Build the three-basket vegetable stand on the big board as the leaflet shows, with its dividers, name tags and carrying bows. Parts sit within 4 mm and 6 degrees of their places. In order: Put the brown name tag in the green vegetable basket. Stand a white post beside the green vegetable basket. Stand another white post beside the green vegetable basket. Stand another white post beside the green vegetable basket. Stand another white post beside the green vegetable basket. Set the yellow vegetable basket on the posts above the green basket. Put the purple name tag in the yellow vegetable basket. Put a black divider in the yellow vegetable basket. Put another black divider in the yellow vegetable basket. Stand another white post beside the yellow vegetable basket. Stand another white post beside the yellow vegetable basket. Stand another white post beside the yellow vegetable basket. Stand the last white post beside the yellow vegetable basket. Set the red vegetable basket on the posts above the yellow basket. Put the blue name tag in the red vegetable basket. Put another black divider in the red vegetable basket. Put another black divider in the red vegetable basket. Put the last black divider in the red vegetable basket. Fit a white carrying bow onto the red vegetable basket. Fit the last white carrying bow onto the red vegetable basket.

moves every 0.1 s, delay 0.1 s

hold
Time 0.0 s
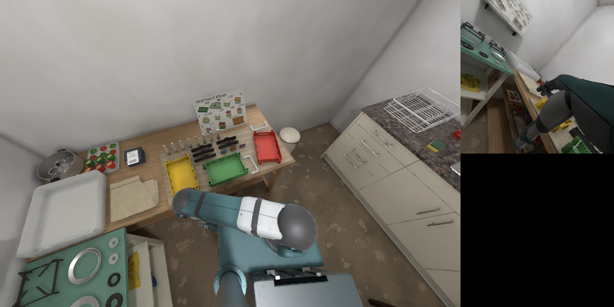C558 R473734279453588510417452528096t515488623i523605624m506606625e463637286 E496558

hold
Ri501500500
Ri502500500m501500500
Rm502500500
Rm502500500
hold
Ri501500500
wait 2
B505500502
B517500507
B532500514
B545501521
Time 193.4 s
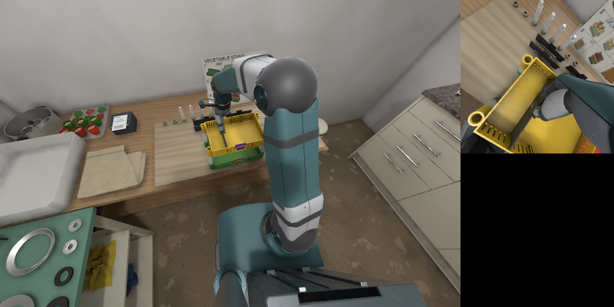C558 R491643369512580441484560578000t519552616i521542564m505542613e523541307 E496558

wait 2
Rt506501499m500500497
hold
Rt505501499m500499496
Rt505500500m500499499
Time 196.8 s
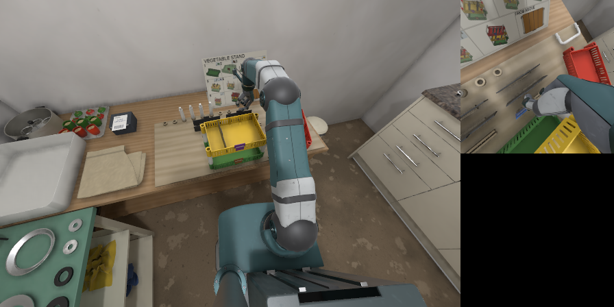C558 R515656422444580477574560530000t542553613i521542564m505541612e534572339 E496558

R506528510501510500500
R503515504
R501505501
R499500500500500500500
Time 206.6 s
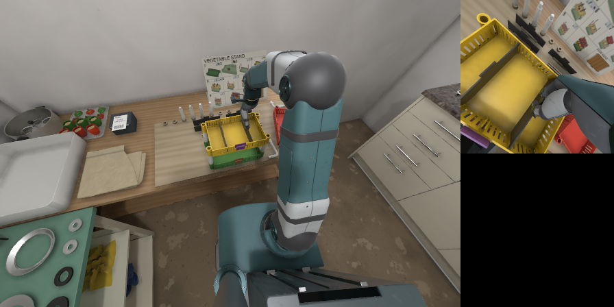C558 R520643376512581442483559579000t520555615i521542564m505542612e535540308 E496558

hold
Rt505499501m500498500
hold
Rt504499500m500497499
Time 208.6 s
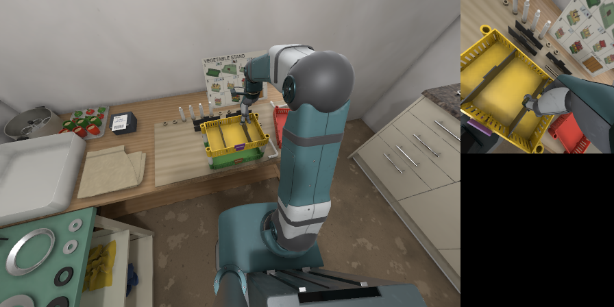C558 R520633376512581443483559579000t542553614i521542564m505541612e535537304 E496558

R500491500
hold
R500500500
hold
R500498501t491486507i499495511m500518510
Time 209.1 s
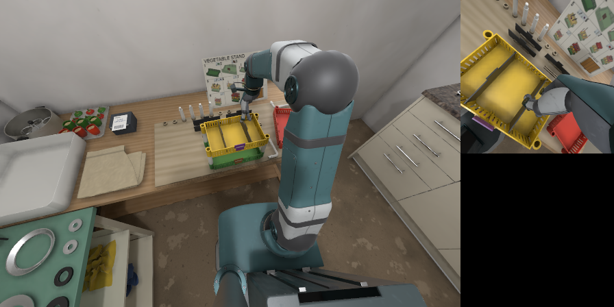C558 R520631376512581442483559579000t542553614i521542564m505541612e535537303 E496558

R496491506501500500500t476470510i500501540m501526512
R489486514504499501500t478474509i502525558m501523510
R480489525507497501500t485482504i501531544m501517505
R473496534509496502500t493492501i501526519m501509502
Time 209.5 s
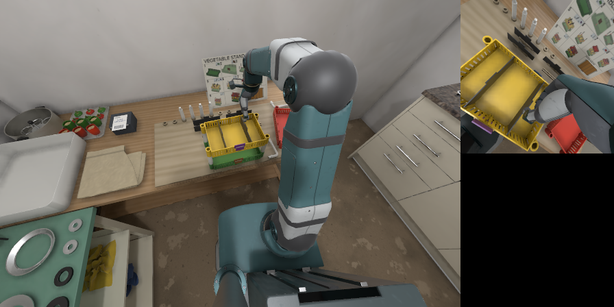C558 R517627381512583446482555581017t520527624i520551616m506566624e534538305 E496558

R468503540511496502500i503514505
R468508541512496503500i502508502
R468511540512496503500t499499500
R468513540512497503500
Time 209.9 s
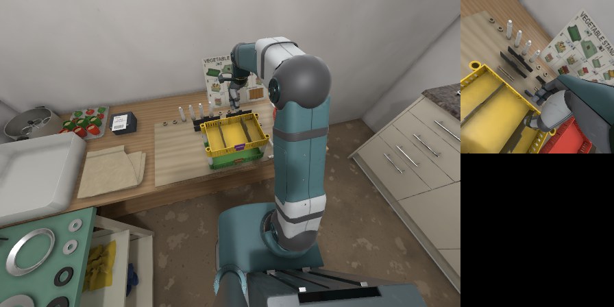C558 R504629398512591460475542587036t516521624i523572626m507573626e529544314 E496558

R468514540512498504500
R468515540512498504500
R468515539512497504500
R469516539512498504500
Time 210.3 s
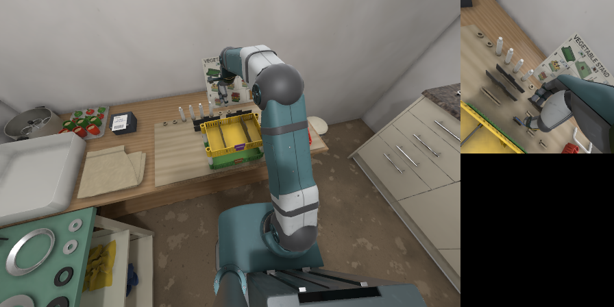C558 R490635416509597476470526592037t515521625i524573626m507573626e523554323 E496558

R469518539511498504500
R470521539511498504500
R471525537511499505500
R474527532510499504500
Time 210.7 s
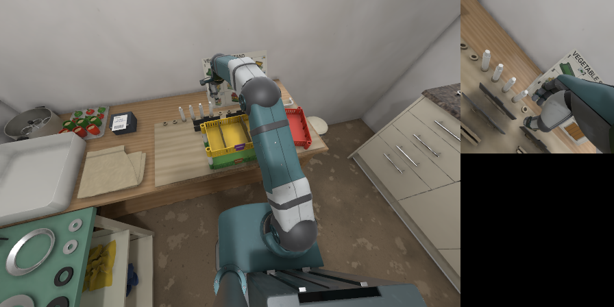C558 R477643434504599491466510593037t515521625i524573626m507573626e517569333 E496558

R482527523507499503500
R489524514505500502500
R495514506
hold
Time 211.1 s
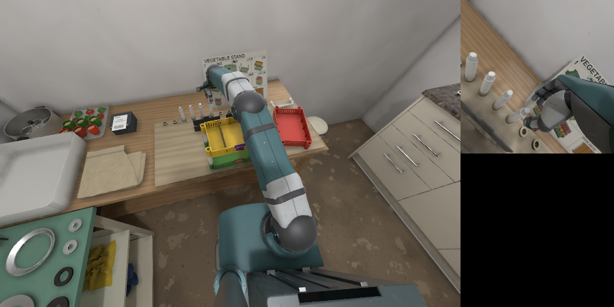C558 R470654442500600499465501594037t515521625i524573626m507573626e514579337 E496558

R500500500501500500500
hold
hold
R501508500t500504499i500498499m500498499
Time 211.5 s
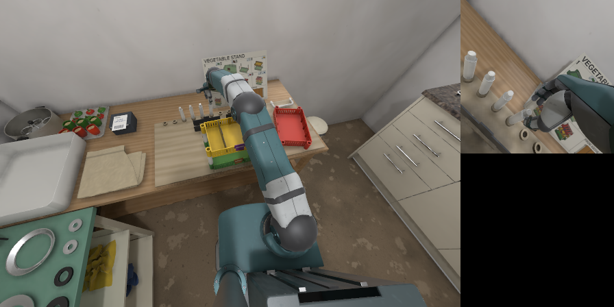C558 R470654443500600500465500594037t515521625i524573626m507573626e514579337 E496558

R501516500t500509498i500496499m500496499
R501521500t500503500i500499500m500499500
R500522500t500507499i499497500m500497499
R500522500t500498501i500499501m500499501
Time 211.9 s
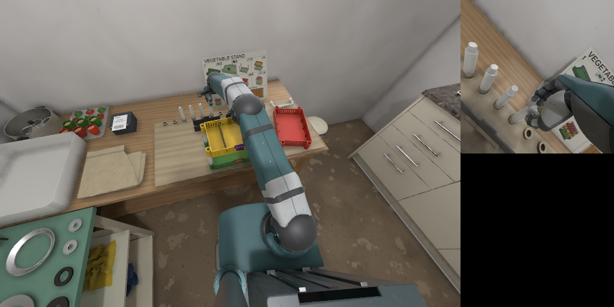C558 R470661443500600500465500594029t515526624i524571625m507571625e514581338 E496558

R500520500t500502500i500498500m500498500
R500513500t500496501i501500500m500500501
hold
hold
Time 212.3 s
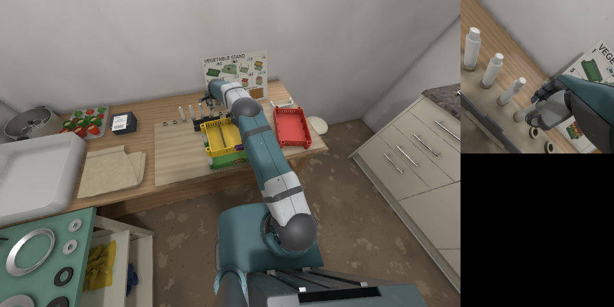C558 R470668443500600500465500594028t515526624i524569625m507569625e513585339 E496558

Rt500505500i500495500m500495500
Rm500494500
Ri499495500m500494500
Rt500504500i500495500m500494500
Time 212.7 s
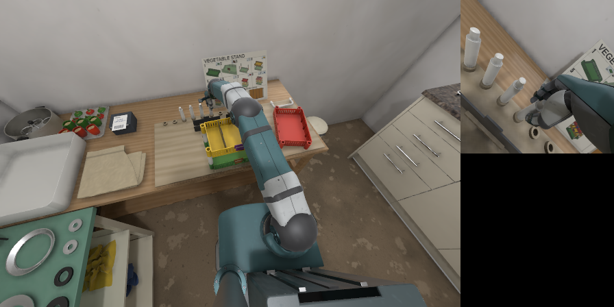C558 R470668443500600500465500594020t515529624i524565625m507565626e513585339 E496558

Rt500504500i500495500m500494500
Rt500499500i500495500m500499499
Rt500504499i499499500m500498499
Rt501510497i499498499m500496498
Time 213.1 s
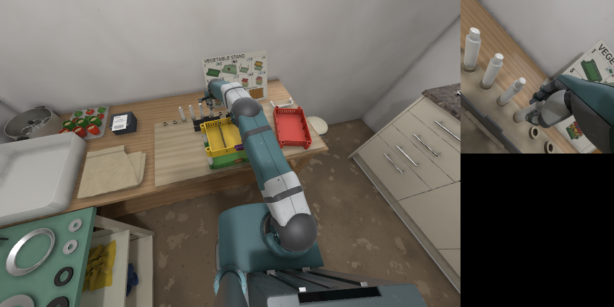C558 R470668443500600500465500594017t515529625i524561626m507561626e513585339 E496558

Rt501515496i499496498m499494498
Rt501511497i499496498
R501498500i499495498
R500492500m500494498
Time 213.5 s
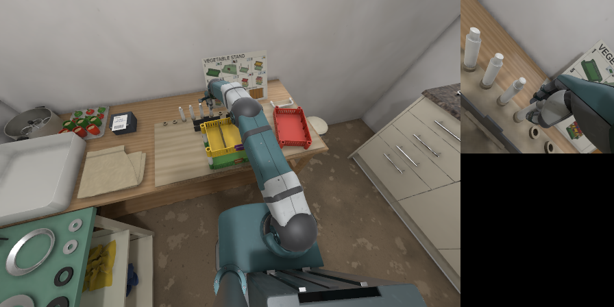C558 R470667443500600500465500594015t516532624i524562625m506561626e513585339 E496558

R501484500t500510497
R502477497
R506473493
R513467485500501500500
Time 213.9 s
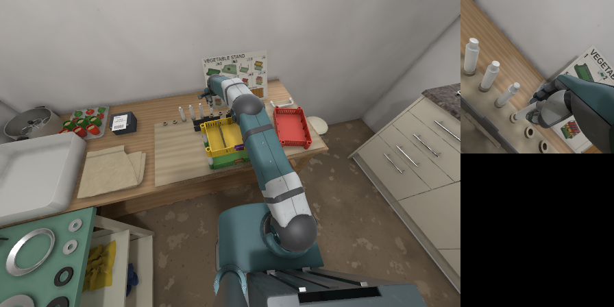C558 R470660442500600500465500594015t516531624i524561625m506561626e514581338 E496558

R520463478499502500500
R524462472499503501500t500511497
R527464468499503501500t500513496i499494498m500493497
R528466467499503500500t500514496
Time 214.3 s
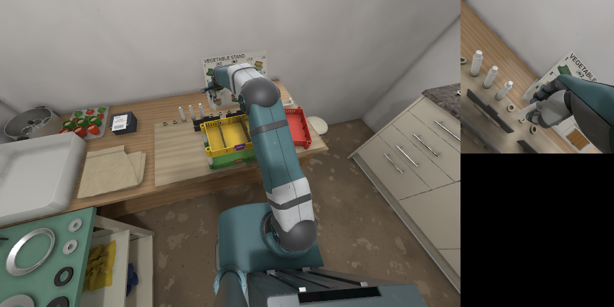C558 R481643430499600500469499595015t515532624i524561625m506561626e520558326 E496558

R529468466499503500500i499493498m500492497
R530469466499504500500
R531470466498504500500
R531471465498504500500
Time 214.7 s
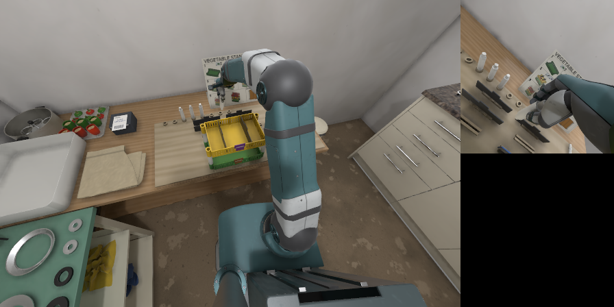C558 R491631417498600500473499596014t515531624i524561625m507561626e526545315 E496558

R532473465499504500500
R533474464499505500500
R534476464499505500500
R536480464499505500500
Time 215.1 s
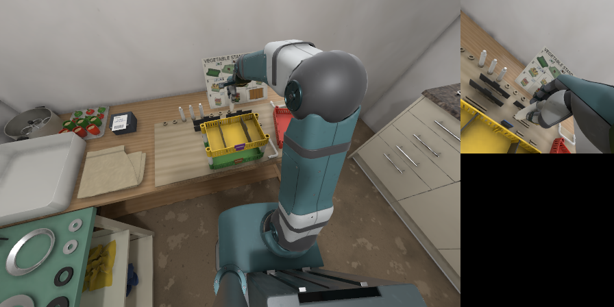C558 R506618400498600500480499598014t515531624i524561625m507561626e535532293 E496558

R538485464499506499500
R540490464499507499500
R541493464499507499500
R543497464499508499500
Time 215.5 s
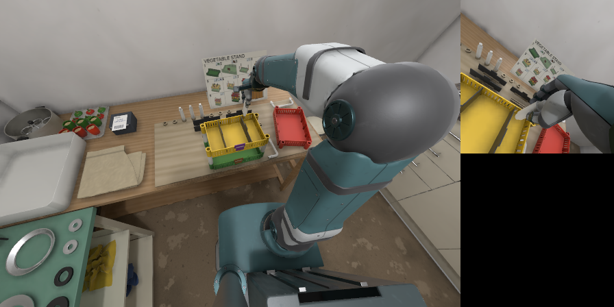C558 R523614384498600500490500599014t515531624i524561625m507561626e540527275 E496558

R543502465499508499500
R542508467499509499500
R539513469499509499500
R530517477500506499500
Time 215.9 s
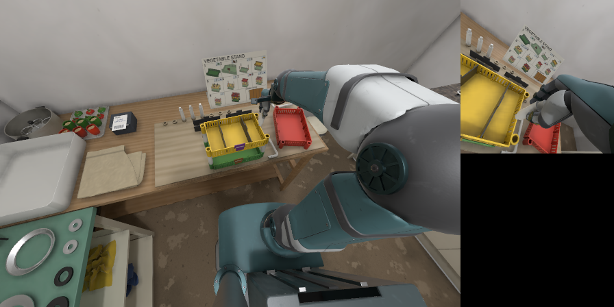C558 R539617370499600500503500600014t515531624i524561625m507561626e542527260 E496558

R520518486500504499500
R511513494
hold
hold
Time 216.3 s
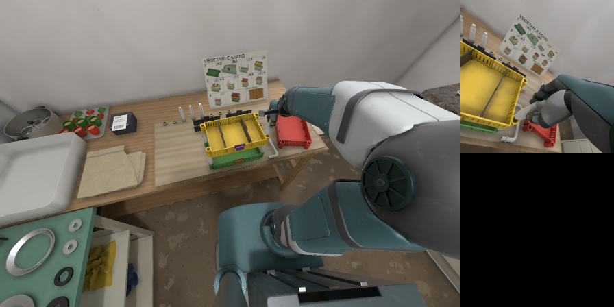C558 R544622366500600500506500600014t515531624i524561625m507561626e541527259 E496558

hold
hold
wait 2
R501504498
R501509496
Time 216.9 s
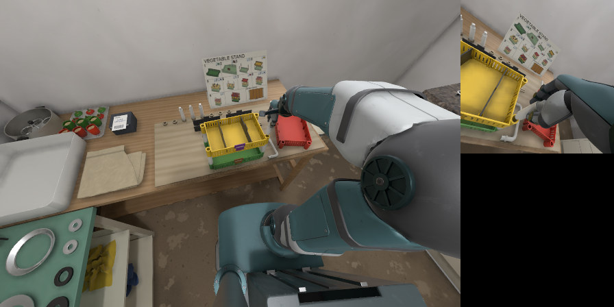C558 R544622366500600500506500600014t515531624i524561625m507561626e541527259 E496558

R500511497
R500511499500500500500
R500511500
R500510500
